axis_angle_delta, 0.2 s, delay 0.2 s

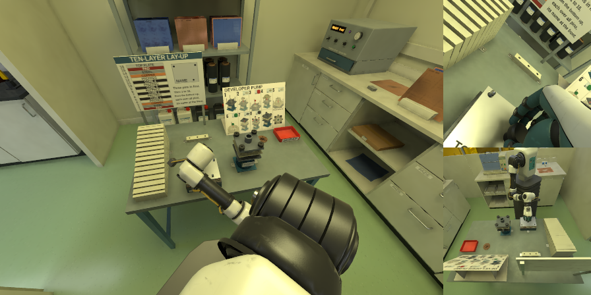R 399 -355 117, 0 -4 -100, 79 -61 2, 23, tips 15 28 124, 21 63 125, 3 68 126, -13 59 122, -28 61 109. Base. Head -52 46. Camera 41 -67 706, 43 -55 -72, -78 -62 0

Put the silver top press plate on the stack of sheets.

position: -0.1 0.0 -0.1; rotation: 0.08 0.93 0.36 0.1; gripper: 5.5; thumb: 0.0 -1.6 0.0; index: 0.0 1.9 0.0; middle: 0.1 1.4 -0.1; ring: 0.0 2.0 0.0; little: 0.0 1.8 0.0
base: 0.0 0.0 0.0
